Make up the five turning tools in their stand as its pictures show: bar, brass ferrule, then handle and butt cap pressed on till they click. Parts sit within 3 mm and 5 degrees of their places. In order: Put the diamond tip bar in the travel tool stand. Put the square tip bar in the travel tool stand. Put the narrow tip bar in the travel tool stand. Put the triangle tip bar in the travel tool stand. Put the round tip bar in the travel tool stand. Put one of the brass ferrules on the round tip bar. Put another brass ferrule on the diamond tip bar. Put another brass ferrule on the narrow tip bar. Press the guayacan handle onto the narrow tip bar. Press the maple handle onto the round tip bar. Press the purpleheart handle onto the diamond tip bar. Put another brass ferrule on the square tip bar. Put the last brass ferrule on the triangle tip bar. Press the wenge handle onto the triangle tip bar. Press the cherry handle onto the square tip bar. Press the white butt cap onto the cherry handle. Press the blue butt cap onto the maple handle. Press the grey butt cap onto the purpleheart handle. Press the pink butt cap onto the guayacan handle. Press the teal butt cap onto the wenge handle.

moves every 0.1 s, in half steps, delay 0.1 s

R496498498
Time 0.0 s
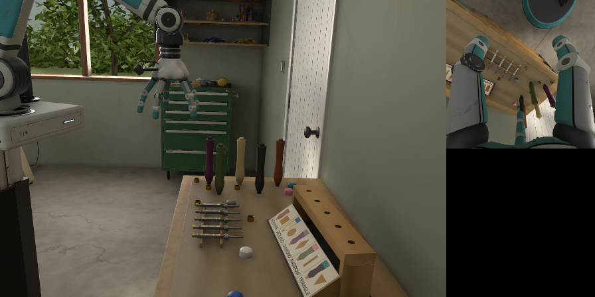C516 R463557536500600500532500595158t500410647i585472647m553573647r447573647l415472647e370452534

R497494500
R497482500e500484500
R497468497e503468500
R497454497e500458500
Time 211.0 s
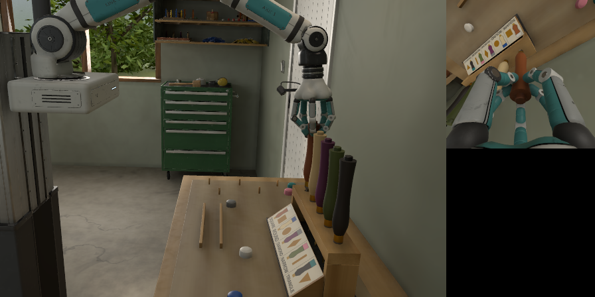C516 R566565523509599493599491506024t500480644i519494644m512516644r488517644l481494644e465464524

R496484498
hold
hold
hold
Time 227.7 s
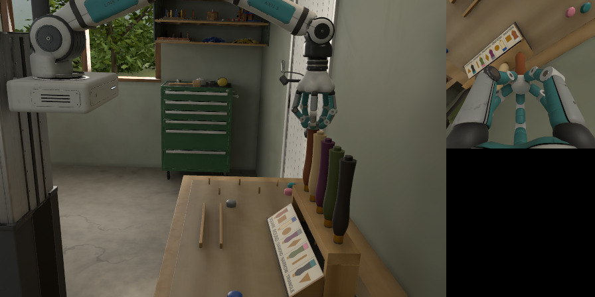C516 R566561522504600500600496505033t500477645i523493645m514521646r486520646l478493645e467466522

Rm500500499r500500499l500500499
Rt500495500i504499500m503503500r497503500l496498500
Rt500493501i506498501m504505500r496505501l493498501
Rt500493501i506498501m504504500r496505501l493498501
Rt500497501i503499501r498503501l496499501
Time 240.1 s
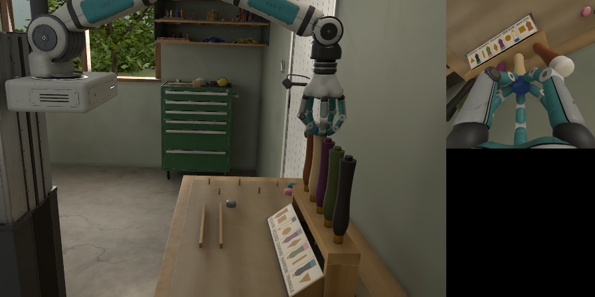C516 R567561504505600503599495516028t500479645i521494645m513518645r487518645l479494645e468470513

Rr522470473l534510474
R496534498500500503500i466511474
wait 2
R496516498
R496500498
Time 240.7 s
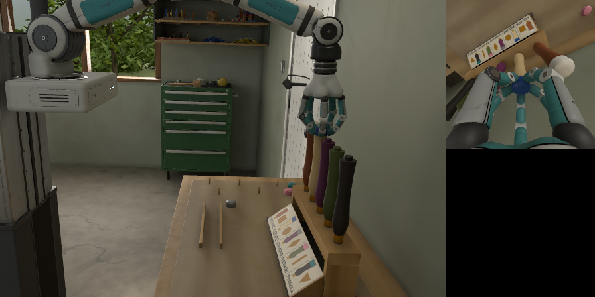C516 R567561503504600503599496516028t500479645i521494645m513518645r487519645l479494645e468470513

R497492500
R497484500
R494484500
hold
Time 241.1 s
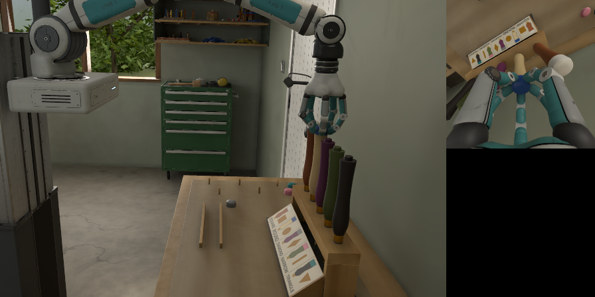C516 R567560504503600503599497516028t500479645i521494645m514518645r488519645l479493645e467468513

hold
hold
R499502499
R497508500
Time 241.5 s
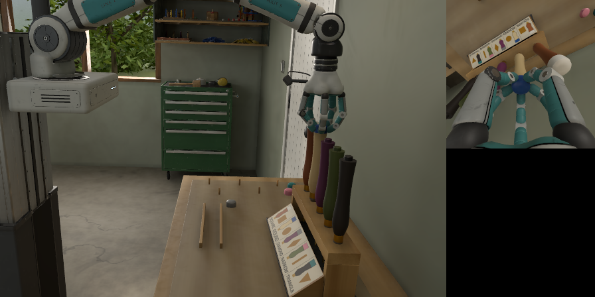C516 R567560504503600503599496516028t500479645i521494645m514518645r488519645l479493645e467468513

R496508498
R496504498
hold
hold
Rt500513493i481506489m488484489r512483489l519506489
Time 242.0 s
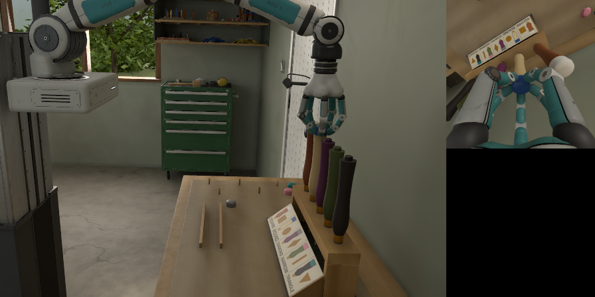C516 R567561503503600503599496516029t500478645i521493645m514518645r487519646l479493645e467468513

Rt500499500i499500500m500499500r500499500l501500500
Ri501500500m500501500r500501500l499500500
R497502500
Rt500500499m500500499r500500499l500500499
Ri500500499m500500499r500500499
Rt500496500i503499500m502503500r498503500l497498500
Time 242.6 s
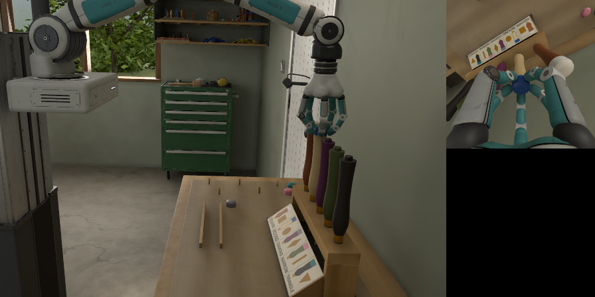C516 R567561504503600503599496516033t500477645i523493645m515520645r486521646l477493645e467469513

Rt500496500i504499500r497503500l496498500
Rm502503500r498503500
Rt500498500i503499500m501502500r498502500
Rt500498501i502499501m501502501r498501501l498499501
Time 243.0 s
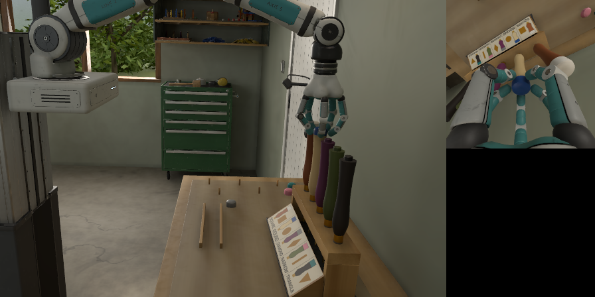C516 R567562504503600503599496516041t500472645i527492645m517523645r484524646l473491645e467469513

Rt500497501i502499501l498499501
Ri502499501r499501501
Rt500498501l498500501
hold
R497492497t500496500i504499500m503504500r497503500l495499500
R497480497t500495500i505498500m503505500r497504500l495498500
R493464501m503504500
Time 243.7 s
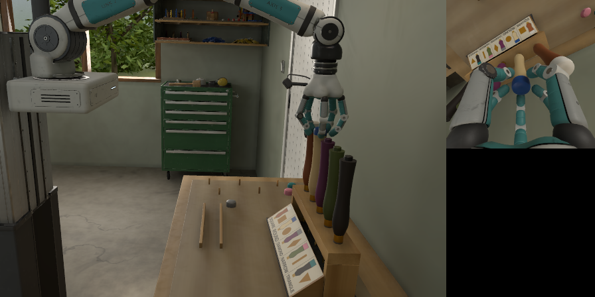C516 R567561503503600503599496516049t500467646i530490646m519526646r481526647l469490646e467468513

R484450504500502500500
R467452509r499501500
R447468516499502501500
R431490526499504501500
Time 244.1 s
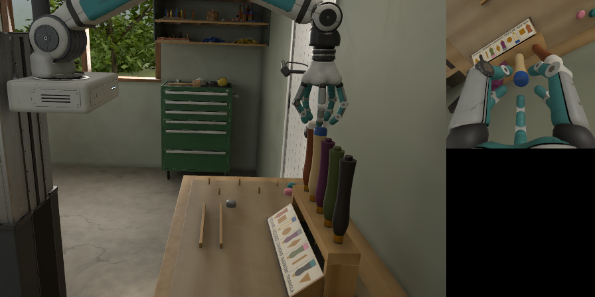C516 R562552505503600503599496515055t500464646i534489646m521529646r479529647l466489646e461458514

R422512534499504501500
R419540539499504501500
R420566544497504503500
R423584547497504503500
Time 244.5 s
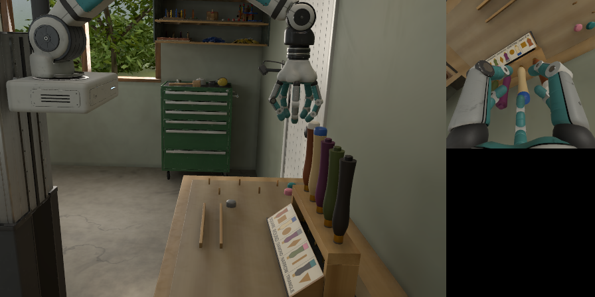C516 R546557513503600501599497512056t500464646i534489646m521529646r479529647l466489646e453447519

R427594551499504501500
R430600557499504501500
R434600561499504501500
R438600566499504501500
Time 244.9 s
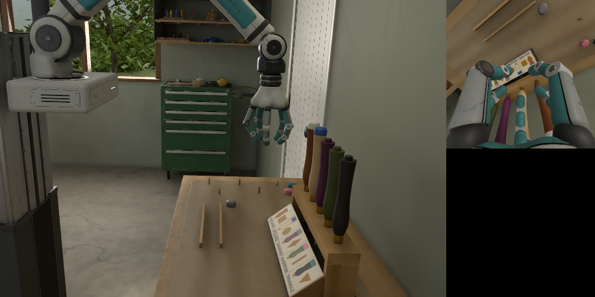C516 R531578524502600499600499509056t500464646i534489646m521529646r479529647l466489646e454448524

R444598569499506501500
R449598572499506501500
R453598576499504501500
R457600578499504501500
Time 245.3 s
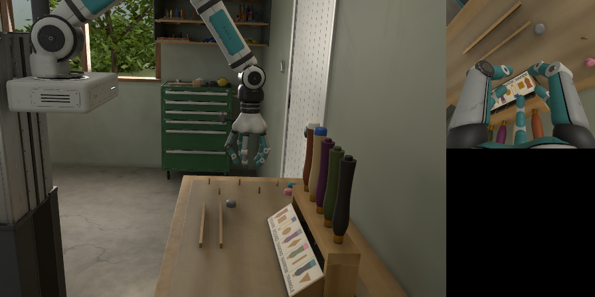C516 R520600540500600497600500505056t500464646i534489646m521529646r479529647l466489646e460457534

R462600579499504501500
R469596572
R476588560500502500500
R486570540500504500500
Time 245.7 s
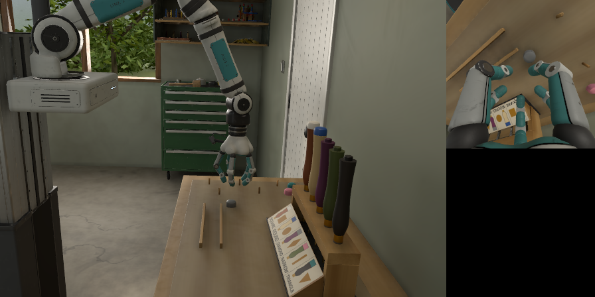C516 R512621556499600495600501503056t500464646i534489646m521529646r479529647l466489646e466471546

R492546521
R495524507
hold
hold
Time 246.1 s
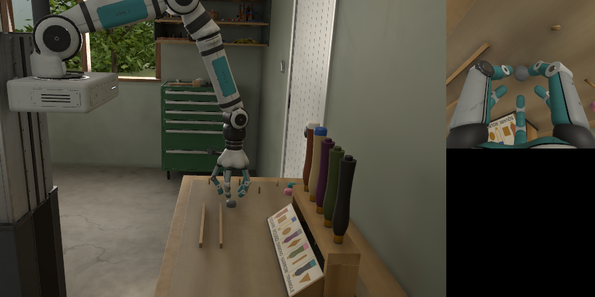C516 R511631561499600495600501501056t500464646i534489646m521529646r479529647l466489646e467477549

hold
hold
R500508497t500501500i499501500m499499500r501498500l501501500
R500520497503498500500t500504500i496502500m497496500r503496500l504502500
R500528497
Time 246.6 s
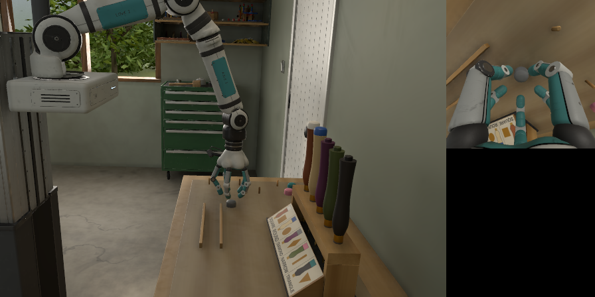C516 R511632561499600496600501501054t500465646i533489646m521529646r479528647l466489646e468479549

R499530496t500504500i496501500m497496500r503497500l504501500
R497526497t500506498i491503497m494492497r506492496l509503497
R499522499t500501500i499500500m500499500r501499500l501500500
R499514499t500503499i495501498m497496498r503495498l505501498
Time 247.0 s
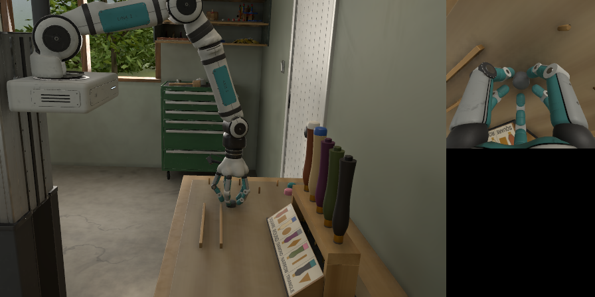C516 R511638561499600497600501502040t500471645i527492645m516522645r484522645l473492645e470484549

R497506497t500510496i487504494m492489494r508488494l513504494
R499500499t500500501i500500501m499500500r500499500l501500500
Rt500496502i505498503m503505503r496506503l495498503
Ri507498503m505507503r495508503l492498503
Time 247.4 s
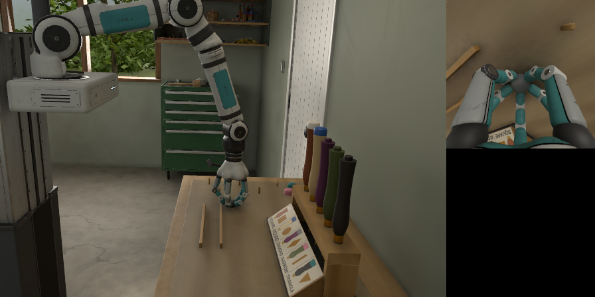C516 R511640561499600497600501502033t500474645i524492645m514519644r486519644l477492644e470485549

Rl495499502
Rt500501500i499501500m500499500r501499500l501500500
Rt500505500i495502500m497496500r503496500l504501500
Rm497496500l505502500
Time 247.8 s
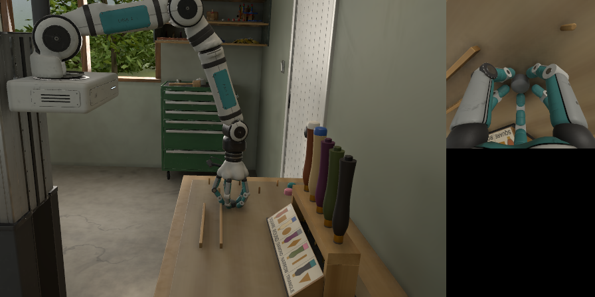C516 R511640561499600496600501502043t500471646i528491647m517524646r483524647l472491647e470485549

Rt500505500i495501500m497496500r503496500l504502500
Rt500505500i495501500m497496500r503496500l505502500
Rt500503499i495502498m497496498r503496498l505501498
Rt500513493i481506489m488484489r512484489l519506489
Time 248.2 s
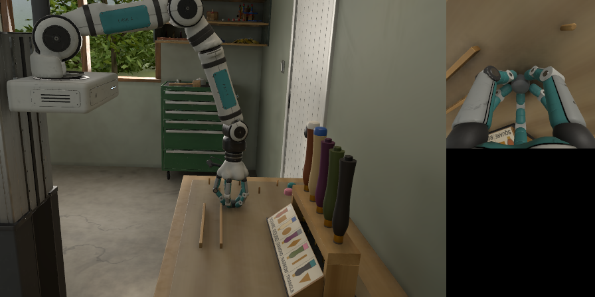C516 R511640561499600496600501502032t500476647i523492647m514520647r486520647l477493647e470485549

Rt500522486i470510479m481474479r519474479l530510479
Rt500522487i470510479
Rt500522486i469511478m481473478r519474478l530510479
Rt500524485i467511475m480471475r520472476l532510477
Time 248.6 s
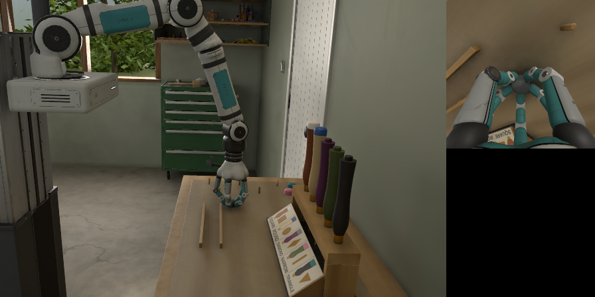C516 R511640561499600496600501502028t500478645i521493645m513518645r487518645l479494645e470485549

Rr520472475l532510476
Rt500524484i466512474m480470474r521471475l533510476
R499496499
R499486496t500525484
R500472494
R508446485
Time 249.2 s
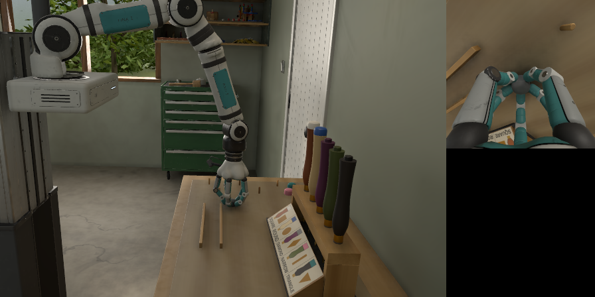C516 R512638560499600497600501502028t500479645i521493645m513518645r487518645l479494645e470483548

R517424471
R531408455
R541402441500498500500
R546398432
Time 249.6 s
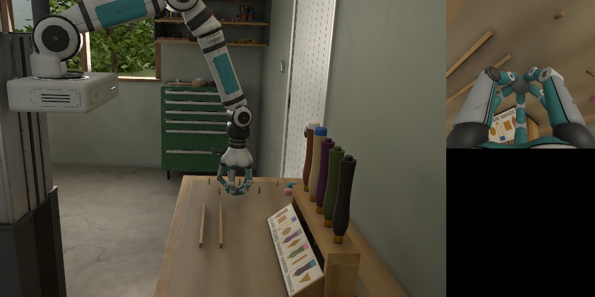C516 R517622553499600497600501502028t500479645i521493645m513518645r487518645l479494645e466470541

R548398428499496501500
R550398427
R551398428
R551396428499498499500
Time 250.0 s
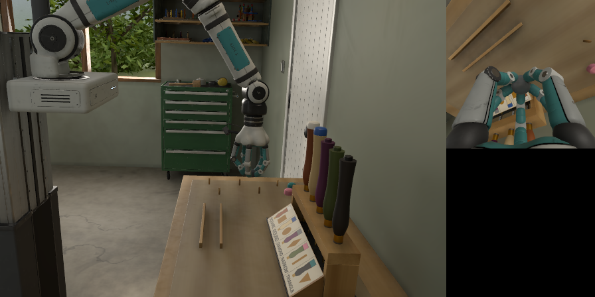C516 R528600538499600496600501505028t500479645i521493645m513518645r487518645l479494645e462459531

R548398428499496499500i466513473m480469473r521471474l533511475
R548398428
R551398428500498500500
R551398428
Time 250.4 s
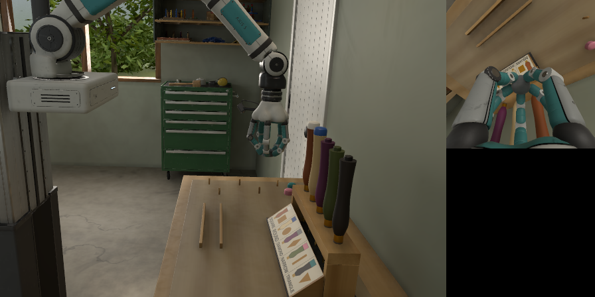C516 R539578523500600496600501507028t500479645i521493645m513518645r487518645l479494645e458453523

R550400427499496501500
R548402428
R548408428500498500500
R548426428500498500500
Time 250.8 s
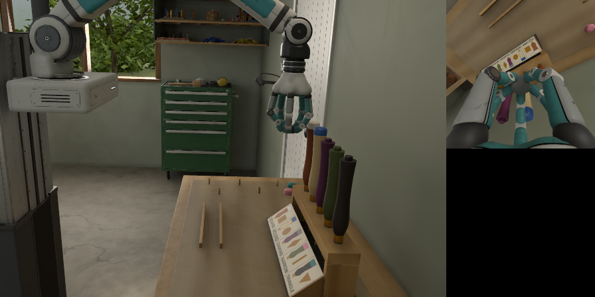C516 R550557508499600496600501509028t500479645i521493645m513518645r487518645l479494645e458453517

R548448428499496499500
R549474430
R548492431
R541512441500498500500
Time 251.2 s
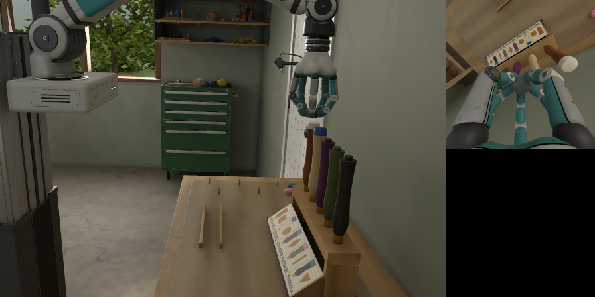C516 R561548493499600496599501511028t500479645i521493645m513518645r487518645l479494645e464463510

R529524454
R517528474
R505524487
R499514496l533510476
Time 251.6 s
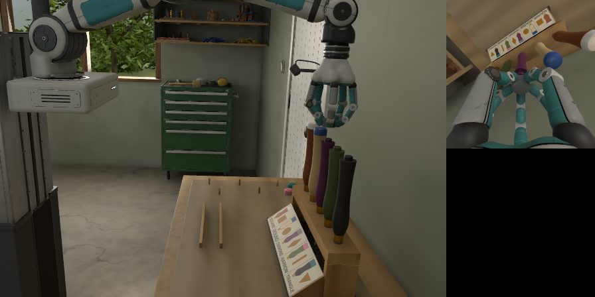C516 R567553485499600496599502512028t500479645i521493645m513518645r487518645l479494645e469473507

hold
hold
hold
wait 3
R497508500
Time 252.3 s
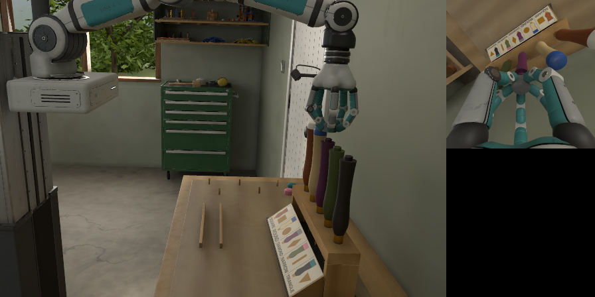C516 R567554485499600496599501512028t500479645i521493645m513518645r487518645l479494645e469474507

R497518500501500499500
R497520500
R496518498i466514472m480468472
R496518501
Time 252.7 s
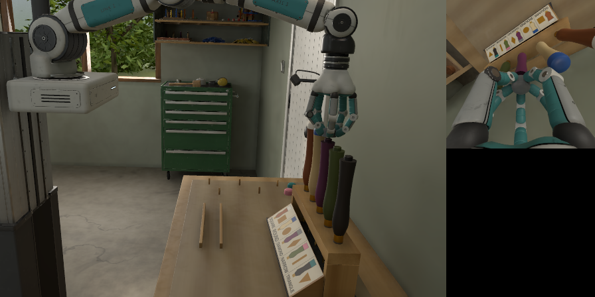C516 R567559485500600496599501512028t500479645i521493645m513518645r487518645l479494645e469475506

R497520500
R497522500
R497524500
R494528500
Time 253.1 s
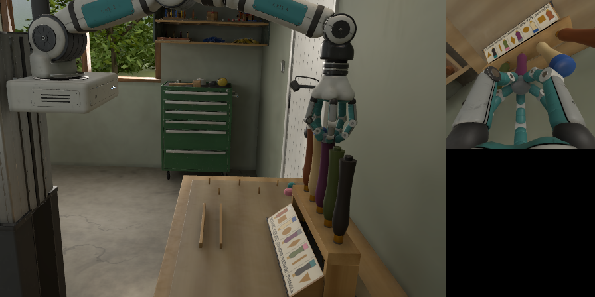C516 R567561485500600496599500512028t500479645i521493645m513518645r487518645l479494645e470476506

R497532500
R497532500i466511474m479470474l534510474
R496532498
R496532498
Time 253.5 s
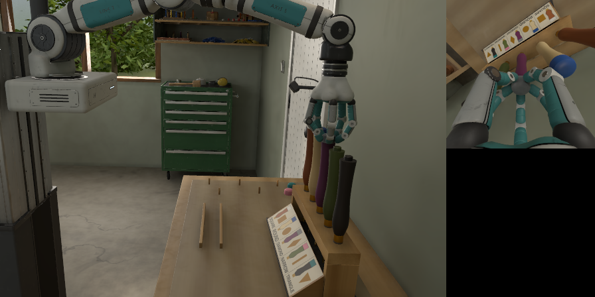C516 R567562485501600496599499512028t500479645i520493645m512519645r487518645l479494645e470477506

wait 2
R496514498
R496498498
R497490500
R494484500
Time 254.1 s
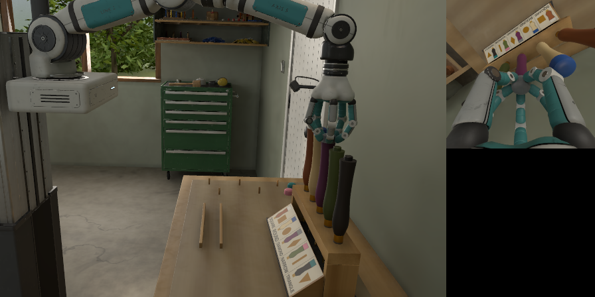C516 R568561485500600496599501512028t500479645i520493645m512519645r487518645l479494645e470476506

R494482500
hold
hold
hold
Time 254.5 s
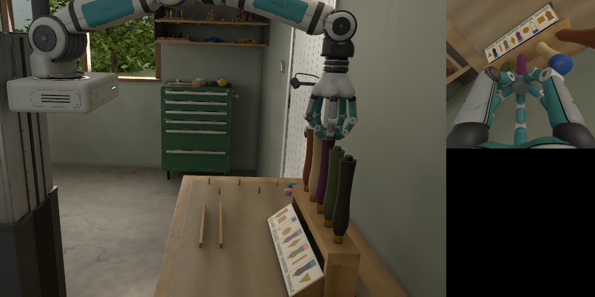C516 R567559485500600496599501512028t500479645i520493645m512519645r487518645l479494645e469475506

R497502500
R496508498
R496508498
R497504500
hold
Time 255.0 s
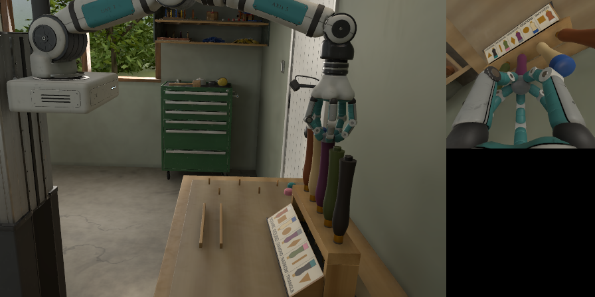C516 R567561485500600496599501512028t500479645i520493645m512519645r487518645l479494645e469475506

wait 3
R496500498t500519489i473509482m484476482r517477482l527509482
Rt500507497i490503495m494491495r506491495l510503495
Rt500499500i500500501m500500501r500500501l500500501
R497500500i501500500m500501500r500501500l500500499
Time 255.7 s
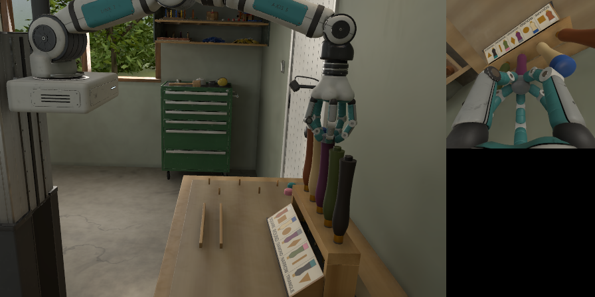C516 R567561485500600496599500511030t500477646i522493646m513519646r486519646l478493646e469475506

Rt500500499l500500499
Rt500500499i500500499m500500499r500500499l500500499
Rt500498499i502499499m501502499r499502499l498499499
Rt500496500i503499500m502503500r498503500l496499500
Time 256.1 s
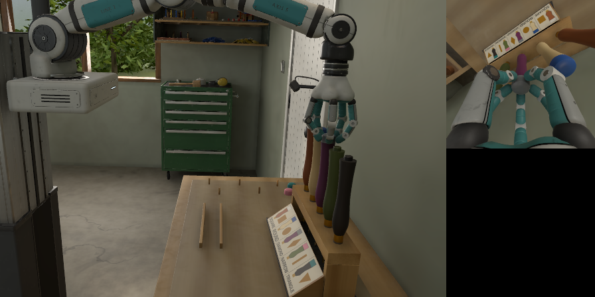C516 R567561485500600496599501512034t500476645i523492645m514521645r485520645l477493645e469476506

Rt500496500i504499500m503503500r497503500
Rm502502500r498502500
Rt500498501i503499501m502501501r499502501l498499501
Rt500498501m501501501r499502501l498499501
Rt500498501i502500501m501501501l498499501
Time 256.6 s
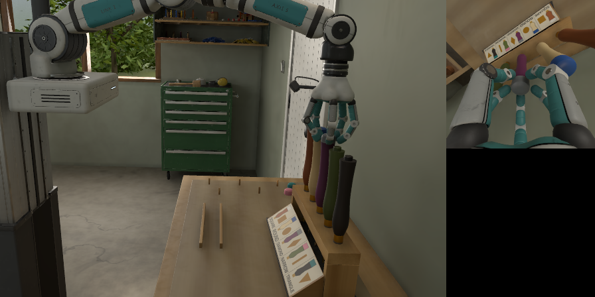C516 R567561485500600496599501512044t500470646i528491646m517524646r483524646l472491646e469476506

Rl498499501
Rm501501500
R497496500
R497490500
R497480500
R497466500
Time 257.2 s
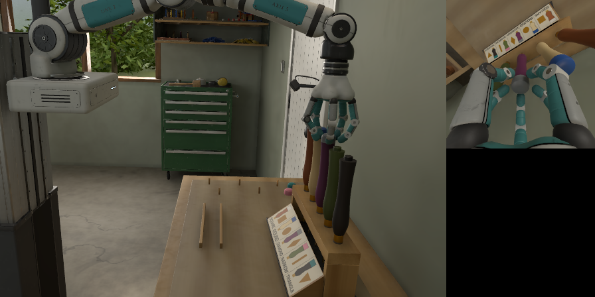C516 R567560485500600496599501512045t500470646i529491646m518525646r482525646l471491647e469475506

R496454498
R496446498
R496448498
R497462500
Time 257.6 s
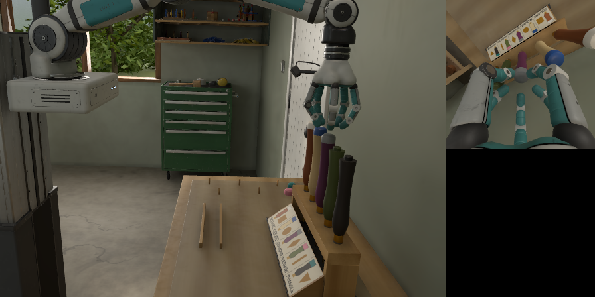C516 R567549485500600496599500512045t500470646i529491646m518525646r482525646l471491647e468472507

R497474500
hold
hold
hold
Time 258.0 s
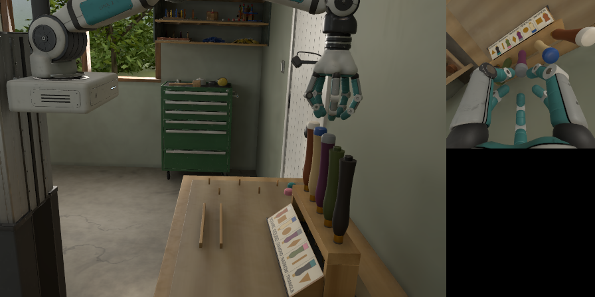C516 R567546485500600496599501512045t500470646i529491646m518525646r482525646l471491647e468471507

R497498500
B501501500
B505508500
B511519500
B515526500
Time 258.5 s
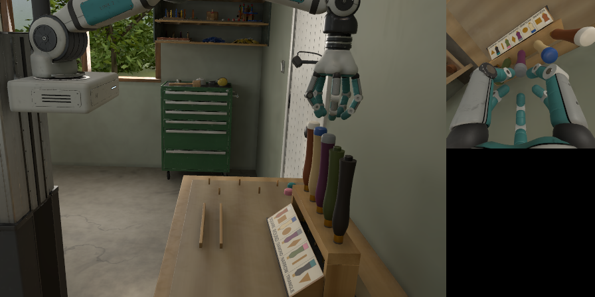C516 R569546487500600497599500511045t500470646i529491646m518525646r482525646l471491647e470472510

B514523500
B508512500
hold
hold
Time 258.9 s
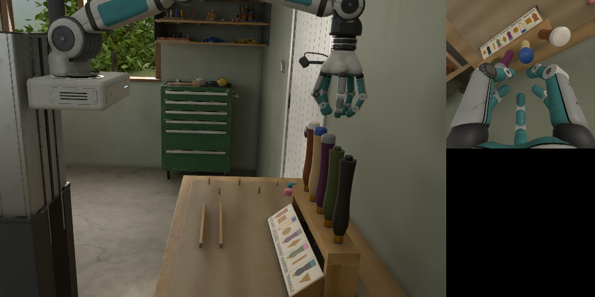C516 R574547496500600496599501512045t500470646i529491646m518525646r482525646l471491647e473471517

hold
hold
hold
hold
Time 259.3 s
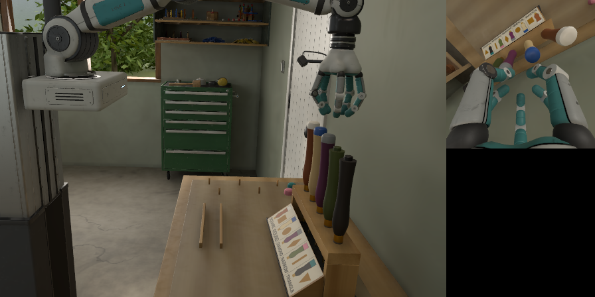C516 R573547494500600496599501512045t500470646i529491646m518525646r482525646l471491647e473472516

hold
hold
hold
hold
